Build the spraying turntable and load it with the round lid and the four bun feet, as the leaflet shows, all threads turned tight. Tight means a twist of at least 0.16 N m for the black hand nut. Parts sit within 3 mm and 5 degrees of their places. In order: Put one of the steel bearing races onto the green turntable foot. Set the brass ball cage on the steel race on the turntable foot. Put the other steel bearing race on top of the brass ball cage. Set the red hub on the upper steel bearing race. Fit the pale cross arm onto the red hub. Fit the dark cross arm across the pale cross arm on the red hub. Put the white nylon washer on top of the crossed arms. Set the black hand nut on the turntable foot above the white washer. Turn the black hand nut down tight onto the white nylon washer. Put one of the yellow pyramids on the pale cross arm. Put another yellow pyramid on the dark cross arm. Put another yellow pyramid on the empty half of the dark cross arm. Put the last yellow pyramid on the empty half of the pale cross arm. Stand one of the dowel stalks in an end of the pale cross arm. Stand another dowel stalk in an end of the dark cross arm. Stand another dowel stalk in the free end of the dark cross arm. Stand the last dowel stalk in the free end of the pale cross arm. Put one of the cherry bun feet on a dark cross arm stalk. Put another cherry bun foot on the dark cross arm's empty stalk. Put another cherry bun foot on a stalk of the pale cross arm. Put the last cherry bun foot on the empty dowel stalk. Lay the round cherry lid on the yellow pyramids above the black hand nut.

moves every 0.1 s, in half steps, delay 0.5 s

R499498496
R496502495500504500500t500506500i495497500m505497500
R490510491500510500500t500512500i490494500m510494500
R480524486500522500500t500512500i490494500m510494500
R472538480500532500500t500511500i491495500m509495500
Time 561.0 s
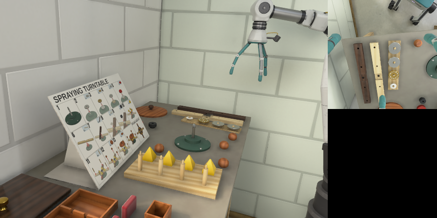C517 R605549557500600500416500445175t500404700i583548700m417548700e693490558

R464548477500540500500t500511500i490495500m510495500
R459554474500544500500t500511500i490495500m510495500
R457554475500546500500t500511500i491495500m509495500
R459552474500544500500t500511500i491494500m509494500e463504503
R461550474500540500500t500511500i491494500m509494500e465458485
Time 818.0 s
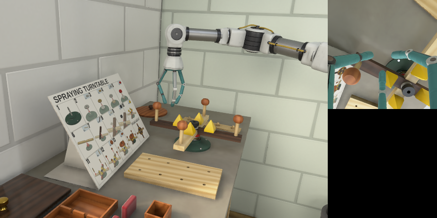C517 R509580534500600500593500463042t500473700i523514699m476514699e597510553

B525486501
B512494500
hold
hold
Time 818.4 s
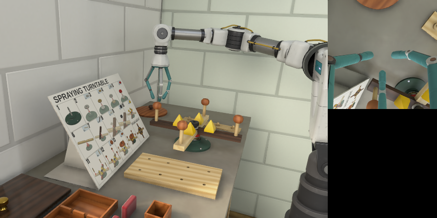C517 R495581555500600500593499463042t500473700i523514699m476514699e582509572

hold
hold
hold
hold
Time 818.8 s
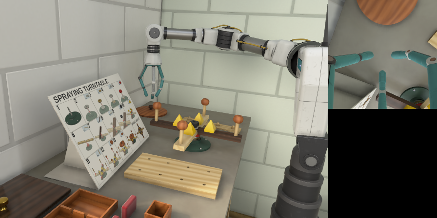C517 R490580560500600500593500463042t500473700i523514699m476514699e577509578

hold
hold
hold
R500504516
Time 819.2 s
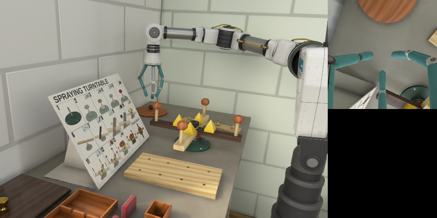C517 R490580559501600500593500463042t500473700i523514699m476514699e577509577

R499514539
R496526574
R495536600
R493542621
R492548631
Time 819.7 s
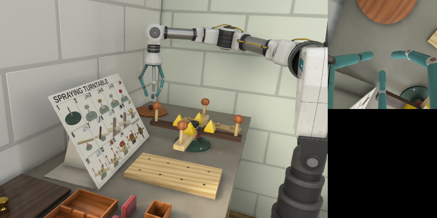C517 R490580560500600500593500463042t500473700i523514699m476514699e577509578

R492548631
R494544623
R497536601
R497526576
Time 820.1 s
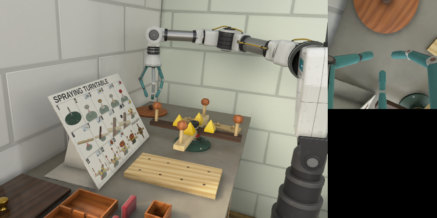C517 R489584571501600500593499463042t500473700i523514699m476514699e578513579

R500516546
hold
hold
hold
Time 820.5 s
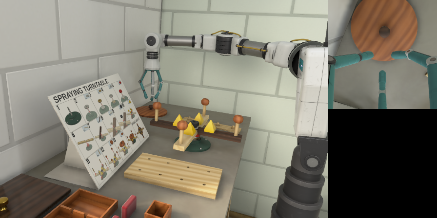C517 R487592592501600499593499463042t500473700i523514699m476514699e575518577

hold
hold
R502508499
R504522499
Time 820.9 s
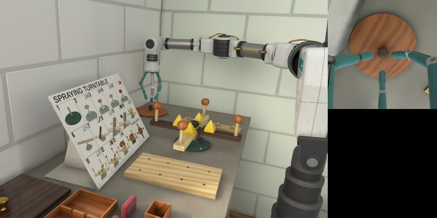C517 R487595600501600499593499463042t500473700i523514699m476514699e573520576

R504540499
R504548499
R502546499501500502500
R503538497
R503524497
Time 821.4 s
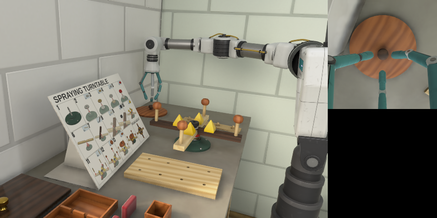C517 R487597601500600500593500463042t500473700i523514699m476514699e573520576

hold
R503502497
Rt500503500i498499500m502499500
R503498497t500508500i493496500m507496500
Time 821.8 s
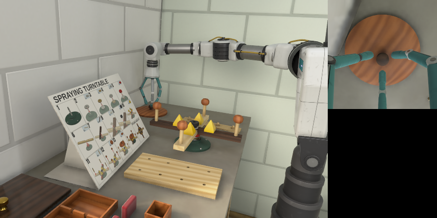C517 R487605601500600500593500463042t500473700i523514699m476514699e574524576

Rt500512500i490494500m510494500
Rt500511500i490494500m510494500
Rt500502499i497499499m503498499
Rt500507496i491495496m511494495
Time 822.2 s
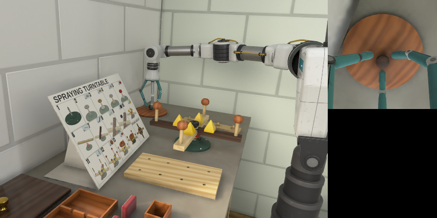C517 R487606601500600500593501463041t500473700i523513699m477514699e574525576

Rt500510495i488493494m514492493
Rm514492495
Rm513492495
Ri489494496
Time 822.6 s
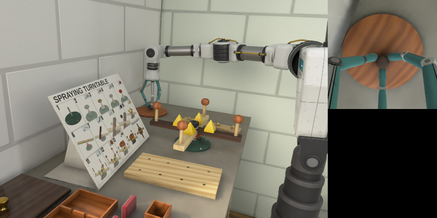C517 R487606601500600500593501463025t500482700i516509700m483510700e574525576

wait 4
R503494497
hold
hold
R504474493
R508452486t500508498i488495496m512491495
R518426466500500500500
R531410440t500509498i487494496m513490495
R545410413t500511497i486492495m516490494
R555418393t500513496i485490494m519490493
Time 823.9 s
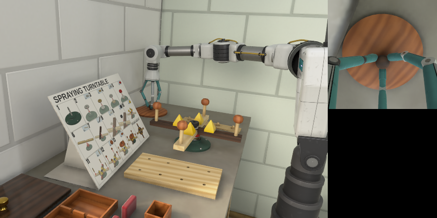C517 R487607601500600500593500463023t500483698i515508698m484510699e574525577

R560426382t500514495i484489493m521491492
R564432377e549462526
R564436375
R565436373
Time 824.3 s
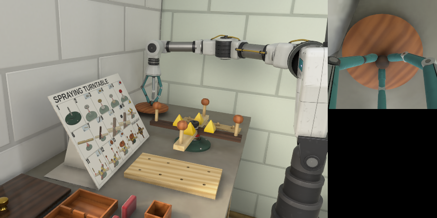C517 R490596595499600501593501463023t500483699i514510698m483508699e581518582

R565438373
R563438372
R563436372
R565436373
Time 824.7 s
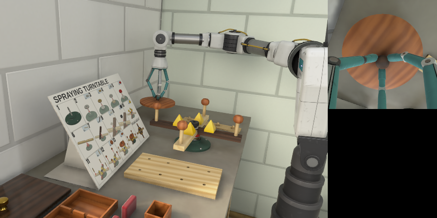C517 R499585578499600501593502463022t500484698i514509698m483509699e590511587

R562436374
R564438375
R564438375
R564438375e485462481
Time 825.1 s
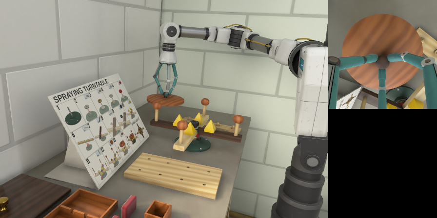C517 R507577560499600501593501463022t500484698i514509698m483509699e593508588

R564438375e480456476
R565442373
R565458371t500512496i484488493
R564484375
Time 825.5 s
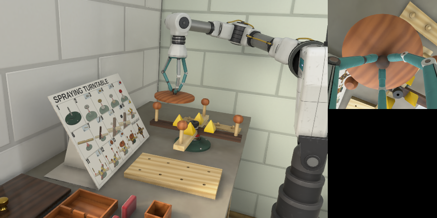C517 R518566538499600501593501463022t500484698i514509698m483509699e592502586

R548532403
R532570438
R517584469
R508574488
